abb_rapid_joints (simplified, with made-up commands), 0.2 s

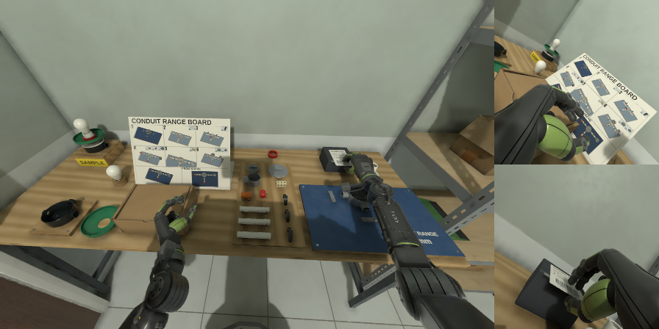R joints 35 26 -7 52 -76 10 102, 720 -407 904, 74 0 -67, 67 -1 74, 16, tips 15 30 124, 24 62 125, 6 61 125, -10 40 67, -22 39 60. L joints -20 20 -23 133 -62 -52 143, 421 200 983, 93 -33 -18, -36 -92 -14, 29, tips 15 -25 124, 23 -69 125, 7 -69 125, -10 -40 66, -21 -39 60. Torso joints 455. Base. Camera 106 3 1431, 74 3 -67, 5 -100 0
T_ROB_R: MoveAbsJ [34.8,26.4,-7.5,51.7,-76.5,10.4,102.0], v10, fine, tool0;
T_ROB_R: g_MoveTo 16.3;
T_ROB_R: Set_thumb [15.4,30.4,123.8];
T_ROB_R: Set_index [23.6,62.0,125.3];
T_ROB_R: Set_middle [6.4,61.4,125.1];
T_ROB_R: Set_ring [-9.9,40.1,66.5];
T_ROB_R: Set_little [-21.5,39.2,60.0];
T_ROB_L: MoveAbsJ [-19.7,20.0,-23.4,133.3,-62.3,-52.3,143.4], v10, fine, tool0;
T_ROB_L: g_MoveTo 29.1;
T_ROB_L: Set_thumb [14.6,-24.7,124.3];
T_ROB_L: Set_index [23.2,-68.7,125.4];
T_ROB_L: Set_middle [6.6,-68.9,125.4];
T_ROB_L: Set_ring [-10.0,-40.4,66.0];
T_ROB_L: Set_little [-21.2,-39.5,59.6];
Set_torso [455.2];
Set_base [0.0,0.0,0.0];

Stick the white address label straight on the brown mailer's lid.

T_ROB_R: g_MoveTo 9.4;
T_ROB_R: Set_thumb [15.4,33.4,123.8];
T_ROB_R: Set_index [23.6,57.0,125.3];
T_ROB_R: Set_middle [6.4,56.4,125.1];
T_ROB_R: Set_ring [-9.9,40.1,65.6];
T_ROB_R: Set_little [-21.3,39.2,60.1];
T_ROB_L: g_MoveTo 28.8;
T_ROB_L: Set_thumb [14.8,-24.5,124.3];
T_ROB_L: Set_middle [6.6,-69.0,125.4];
T_ROB_L: Set_ring [-10.1,-40.4,65.3];
T_ROB_L: Set_little [-21.8,-39.5,59.2];
Set_base [0.0,0.1,0.0];
